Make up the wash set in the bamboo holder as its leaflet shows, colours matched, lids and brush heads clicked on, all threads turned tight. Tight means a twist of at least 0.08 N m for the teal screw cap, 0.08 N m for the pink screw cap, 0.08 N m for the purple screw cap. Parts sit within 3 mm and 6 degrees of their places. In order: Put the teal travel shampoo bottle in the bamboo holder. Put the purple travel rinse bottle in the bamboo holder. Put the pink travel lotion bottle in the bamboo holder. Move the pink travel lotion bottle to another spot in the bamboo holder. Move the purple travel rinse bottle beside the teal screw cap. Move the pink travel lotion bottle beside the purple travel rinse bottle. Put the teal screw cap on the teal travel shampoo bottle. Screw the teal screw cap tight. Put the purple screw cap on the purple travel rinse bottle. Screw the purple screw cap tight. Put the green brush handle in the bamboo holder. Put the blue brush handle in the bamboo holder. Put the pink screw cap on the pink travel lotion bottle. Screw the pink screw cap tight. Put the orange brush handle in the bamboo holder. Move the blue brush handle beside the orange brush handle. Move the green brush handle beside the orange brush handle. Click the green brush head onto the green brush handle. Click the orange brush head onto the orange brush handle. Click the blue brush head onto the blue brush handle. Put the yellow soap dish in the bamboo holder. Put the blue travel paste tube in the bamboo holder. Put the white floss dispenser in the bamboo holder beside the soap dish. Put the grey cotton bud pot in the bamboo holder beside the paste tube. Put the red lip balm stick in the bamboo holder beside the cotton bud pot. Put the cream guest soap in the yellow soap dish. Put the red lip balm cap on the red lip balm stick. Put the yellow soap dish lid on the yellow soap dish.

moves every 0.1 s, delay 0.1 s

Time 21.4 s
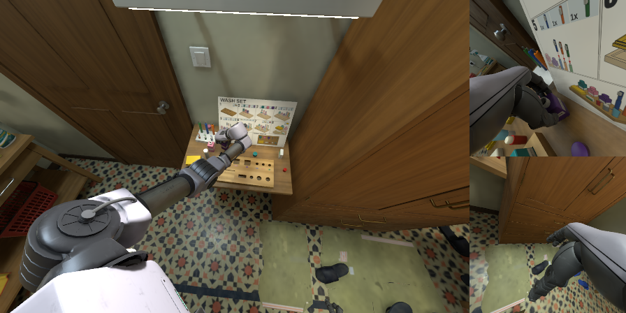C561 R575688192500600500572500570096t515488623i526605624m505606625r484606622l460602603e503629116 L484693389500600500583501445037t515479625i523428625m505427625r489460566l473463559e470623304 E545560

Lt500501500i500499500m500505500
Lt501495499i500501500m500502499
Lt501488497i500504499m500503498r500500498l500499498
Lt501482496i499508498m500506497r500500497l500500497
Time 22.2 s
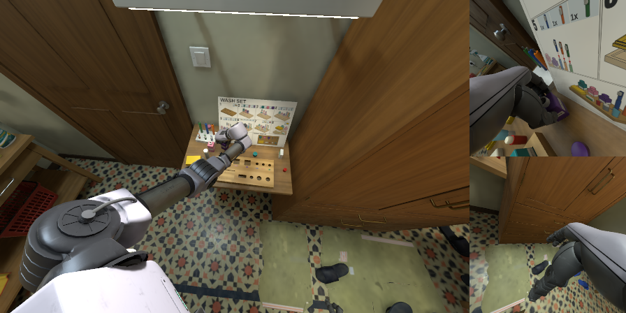C561 R575688192500600500572500570096t515488623i526605624m505606625r484606622l460602603e503629116 L484693390500600500583500444031t515477624i523430625m505430625r489460562l473462556e470623304 E545560

L510469499500520500500r500500497l500500498
L520465496500529500500
L529476484500534500500r500499498l500499498
L532491468500536500500
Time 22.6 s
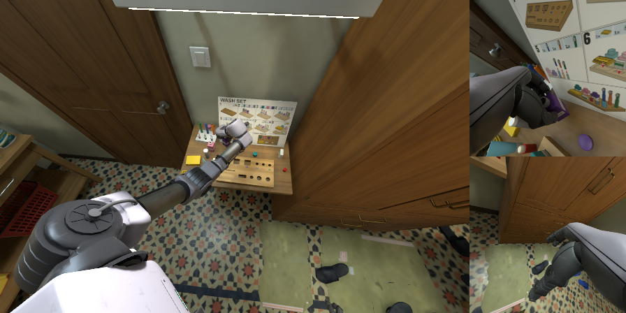C561 R575688192500600500572500570096t515488623i526605624m505606625r484606622l460602603e503629116 L488681389500600500566500425031t515477624i523430625m505431625r489460559l473462554e464631298 E545560

L528500454500538500500
L520502448500537500500r500499499l500499499
L514503451500534500500
L512505458500530499500
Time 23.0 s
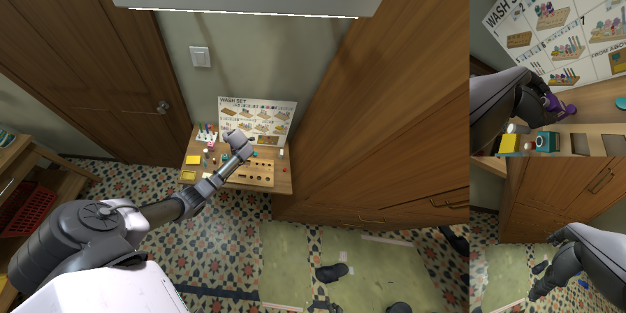C561 R575688192500600500572500570096t515488623i526605624m505606625r484606622l460602603e503629116 L498679373500600501520501402031t515477624i523430625m505431625r488459557l473461552e457642282 E545560

L509509472500521499500r500499499l500499499
L505512484500513499500
L502510493499507500500
L501506497
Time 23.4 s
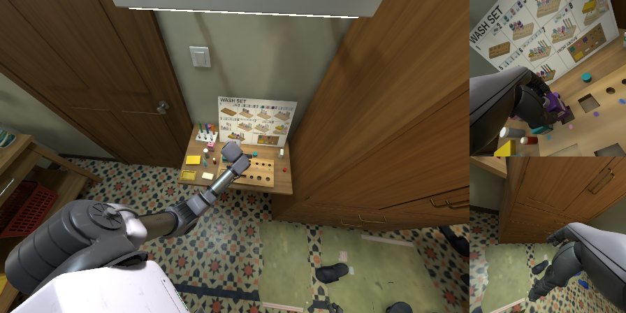C561 R575688192500600500572500570096t515488623i526605624m505606625r484606622l460602603e503629116 L502682360500600501488501401031t515477624i523430625m505431625r488458556l472460551e451646271 E545560

hold
hold
hold
hold
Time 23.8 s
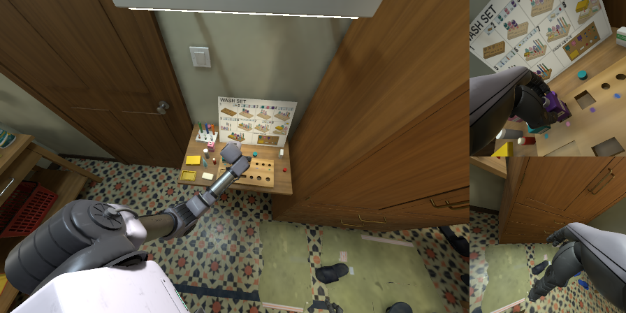C561 R575688192500600500572500570096t515488623i526605624m505606625r484606622l460602603e503629116 L502683360500600500486500401031t515477624i523430625m505431625r488457556l472460551e450647270 E545560

L500500500
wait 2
L500501500
L500503500501500499500
L500505500
L499506499
L500506500
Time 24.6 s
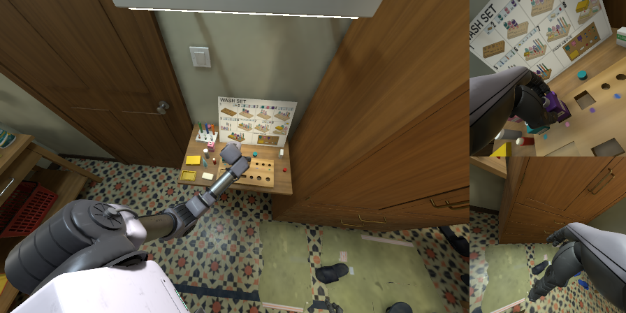C561 R575688192500600500572500570096t515488623i526605624m505606625r484606622l460602603e503629116 L502684360501600501486501401031t515477624i523430625m505431625r488457556l472460551e450647270 E545560

L500506500
L500506500
L500506500
L500506500
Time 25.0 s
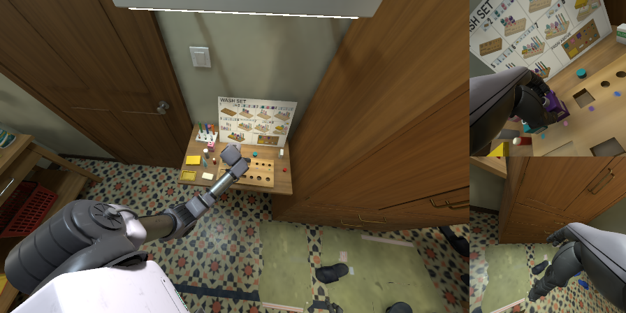C561 R575688192500600500572500570096t515488623i526605624m505606625r484606622l460602603e503629116 L502687359501600501486501401031t514477624i523430625m505431625r488457556l472460551e450647269 E545560

L500505500
L500505500
L500505500
L500506500
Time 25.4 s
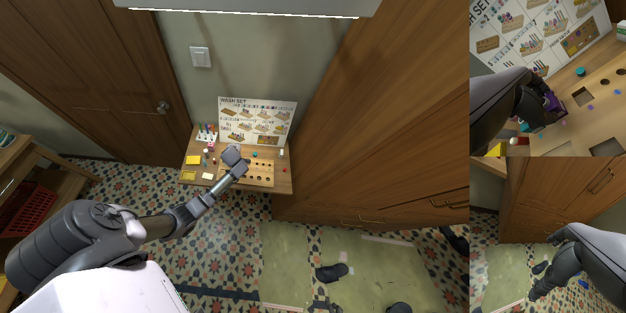C561 R575688192500600500572500570096t515488623i526605624m505606625r484606622l460602603e503629116 L502689359501600501486501401031t514477624i523430625m505431625r488457556l472460551e450647269 E545560

L500506500
L500504500
L500502500
Lt503484496
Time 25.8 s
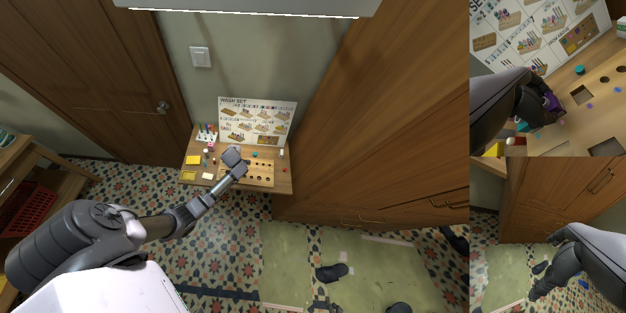C561 R575688192500600500572500570096t515488623i526605624m505606625r484606622l460602603e503629116 L502691359501600501486502401031t514477624i523430625m505431625r488457556l472460551e450647269 E545560

hold
hold
Lt501492499i500504500m500504499
L500501500500499500500t499500500i500501500m500501500
Lt500501500i500499500m500499500
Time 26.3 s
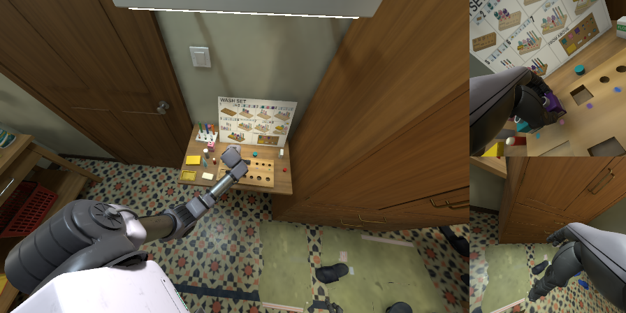C561 R575688192500600500572500570096t515488623i526605624m505606625r484606622l460602603e503629116 L502691359501600501486501401031t515477624i523430625m505431625r488457556l472460551e450647269 E545560

hold
Lt500500499i500499500m500499500
Lt500501500i500499500m500499500
Lt500504500i500496500m500495500
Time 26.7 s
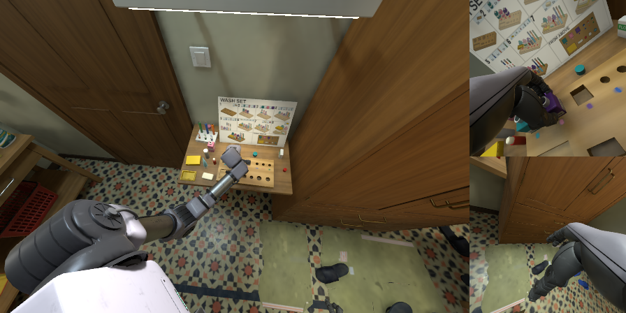C561 R575688192500600500572500570096t515488623i526605624m505606625r484606622l460602603e503629116 L502692359501600501487501401035t515479624i523429625m505429625r488457556l472460551e450647269 E545560

Lm500496500
Lt500502500m500496500r500501503l500501503
Lm500499500r500501505l501502505
L500498500i500499500r500501505l501502506
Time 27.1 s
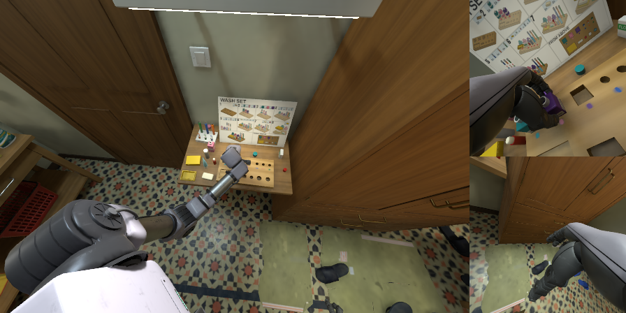C561 R575688192500600500572500570096t515488623i526605624m505606625r484606622l460602603e503629116 L502692359501600501487501401043t515482624i523425625m505424625r488458558l472461552e450647269 E545560

L500488500r500501506l500501505
L498477501500502500500t500501500i500498500m500499500r500501505
L491470506500512500500t500502500i500498500m500498500l500500502
L482470511500523500500
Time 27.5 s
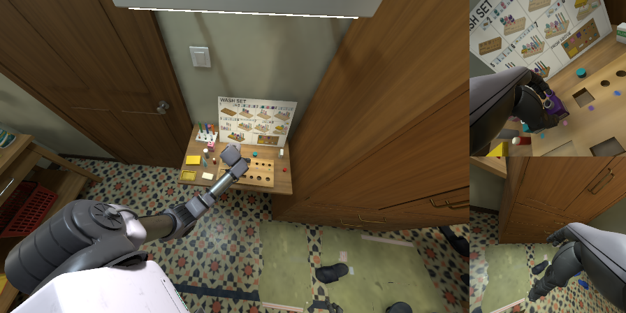C561 R575688192500600500572500570096t515488623i526605624m505606625r484606622l460602603e503629116 L502686360501600501484502401044t515483624i523424625m505424626r489460565l473462558e449647269 E545560

L474479517500532501500
L469488521499537501500r500500501
L467495522499538500500
L466496522499539500500
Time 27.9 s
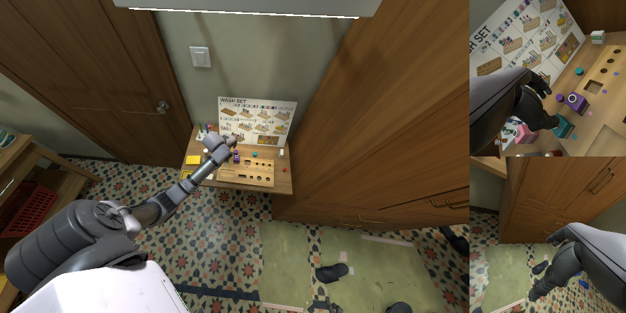C561 R575688192500600500572500570096t515488623i526605624m505606625r484606622l460602603e503629116 L491678367500600501442500419047t515484624i523423625m505422626r489460566l473462559e431644281 E545560

L466498522499539500500
L466499523499538499500
L465499524500538499500
L465500523500538499500
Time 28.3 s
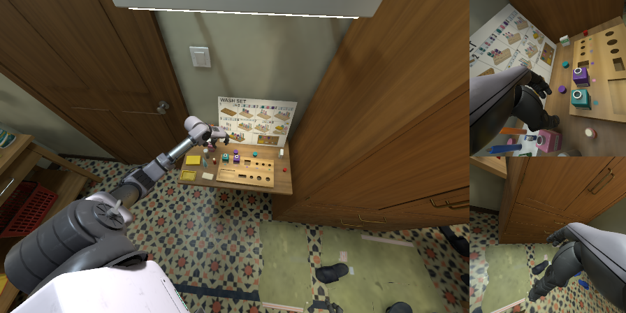C561 R575688192500600500572500570096t515488623i526605624m505606625r484606622l460602603e503629116 L477678376500600500408499461047t515484624i523423625m505422626r489460566l473462559e411630299 E545560

L469501522500536499500
L474503519500531499500
L481507513500523500500
L489510507500515501500
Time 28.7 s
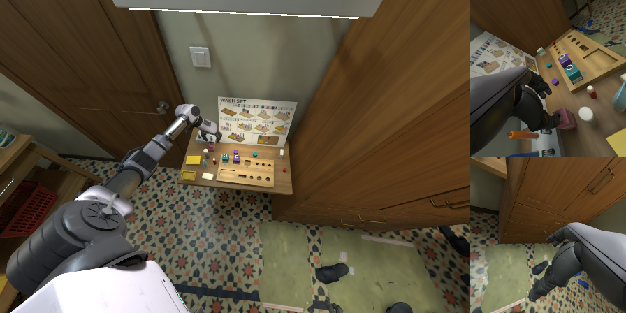C561 R575688192500600500572500570096t515488623i526605624m505606625r484606622l460602603e503629116 L466679384501600500400501507047t515484624i523423625m505422626r489460566l473462559e415620312 E545560

L495508502500508501500
L498504501
hold
L499501501500500500500
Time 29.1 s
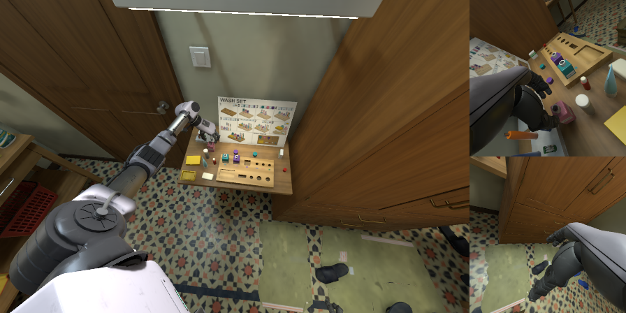C561 R575688192500600500572500570096t515488623i526605624m505606625r484606622l460602603e503629116 L463682385500600500402500517047t515484624i523423625m505422626r489460566l473462559e421618316 E545560

L501500500
hold
hold
hold
L500507500
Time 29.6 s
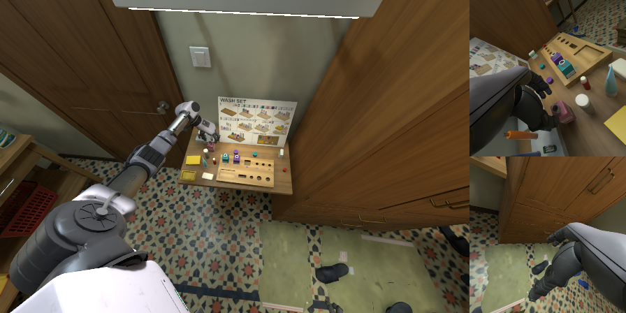C561 R575688192500600500572500570096t515488623i526605624m505606625r484606622l460602603e503629116 L463682385500600500402500517047t515484624i523423625m505422626r489460566l473462559e422618316 E545560

L500514499
L501520498499501500500
L500521499
L500518501
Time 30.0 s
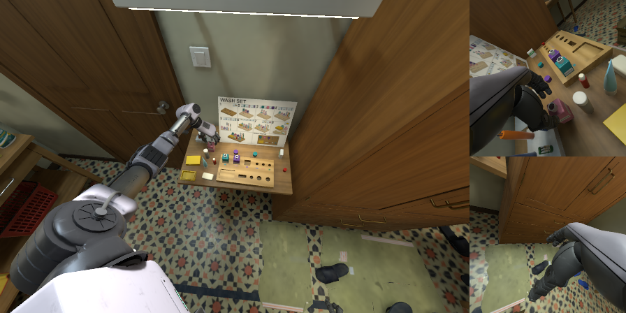C561 R575688192500600500572500570096t515488623i526605624m505606625r484606622l460602603e503629116 L463686385500600500402500518047t515484624i523423625m505422626r489460566l473462559e425618316 E545560

L500515501t500498500i500502500m500502500
L500510500t500495500i500505500m500505500
L500505500m500505500
L500502500t500496500i500505500m500505500
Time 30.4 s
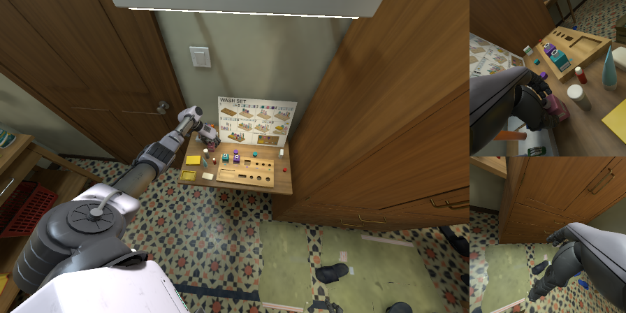C561 R575688192500600500572500570096t515488623i526605624m505606625r484606622l460602603e503629116 L463693385500600499402501518043t515482624i523425625m505424626r489460566l473462559e431617318 E545560

Lt500496500i500505500m500505500
Li500505500m500506500
Lt500501500i500502500m500503500
Lt501495499i500502499m500502499r500500499
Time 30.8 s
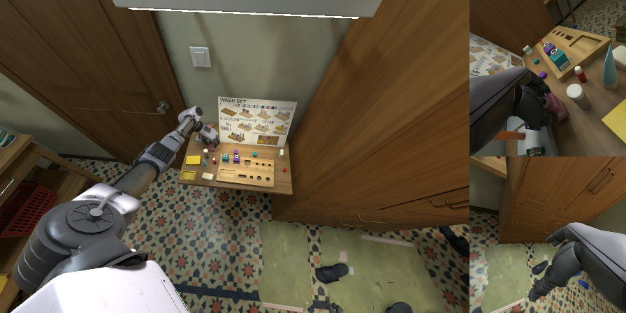C561 R575688192500600500572500570096t515488623i526605624m505606625r484606622l460602603e503629116 L463693385500600499402500518034t515479624i523430626m505430626r489460566l473462559e431617318 E545560

Lt501488498i500504499m500504498r500500497l500500498
Lt502483496i500506498m500506497
Lt501484497r500500497l500500497
L500498500500499500500i499508499m500508498r500500497
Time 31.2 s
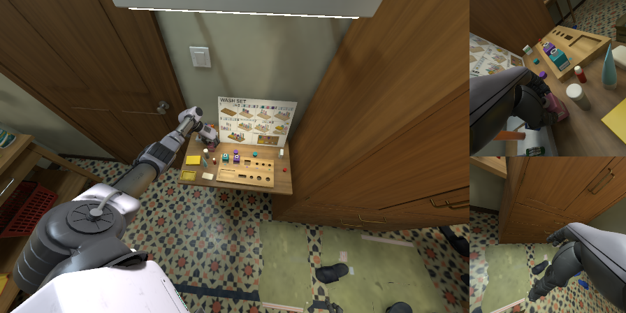C561 R575688192500600500572500570096t515488623i526605624m505606625r484606622l460602603e503629116 L463693385500600499402500518032t515477624i522431625m505431625r489460564l473462558e431617318 E545560

L500488501500496500500i499508499m500508498l500500498
L500476500500492501500r500500497l500500498
L501463499500485501500l500500498
L505455497500478500500r500499497l500499498
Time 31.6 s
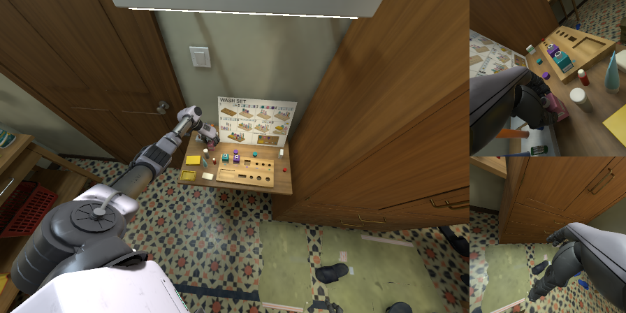C561 R575688192500600500572500570096t515488623i526605624m505606625r484606622l460602603e503629116 L463689385499600500401500513031t515477624i522431626m505431625r489459561l473462555e425619316 E545560

L515452492500473499500
L527452486500471499500r500499498l500499498
L540460480500470499500
L549471476500469499500r500499498l500499498
